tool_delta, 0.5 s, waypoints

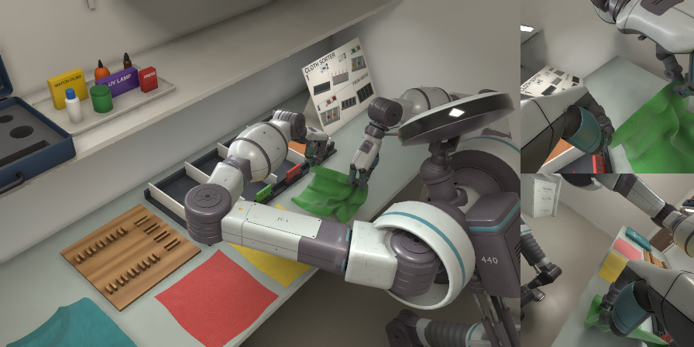R 351 1020 1205, 0 100 0, -66 0 -75, 0, tips 21 40 152, 30 57 153, 6 55 152. L 211 1021 1329, 6 100 6, -67 8 -74, 0, tips 18 -53 151, 30 -64 154, 6 -61 154. Base. Camera 1131, 1 63 78, 100 -2 0

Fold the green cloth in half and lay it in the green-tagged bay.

R500444546500500500500t503520493i499487494m501496498 L500448550495500499500t506480492i499515493m500505497 B500500500
